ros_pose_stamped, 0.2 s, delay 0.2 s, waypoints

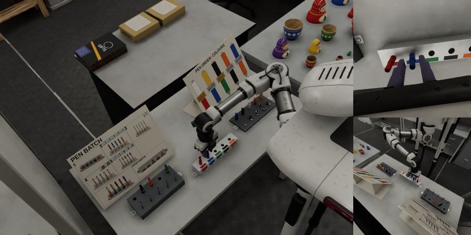R 594 103 91, 0 0 -100, 8 -100 0, 30. Base. Camera -41 640 1362, 54 -35 -77, -66 -74 -13
pose: {position: {x: 0.5942, y: 0.1030, z: 0.0908}, orientation: {x: 0.999, y: 0.042, z: 0.000, w: 0.002}}
gripper: {position: 0.0299}
base: {forward: 0.0000, left: 0.0000, turn_left: 0.000}

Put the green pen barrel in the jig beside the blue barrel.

pose: {position: {x: 0.6067, y: 0.1320, z: 0.1708}, orientation: {x: 0.999, y: 0.042, z: 0.002, w: 0.002}}
base: {forward: -0.0003, left: -0.0003, turn_left: 0.000}
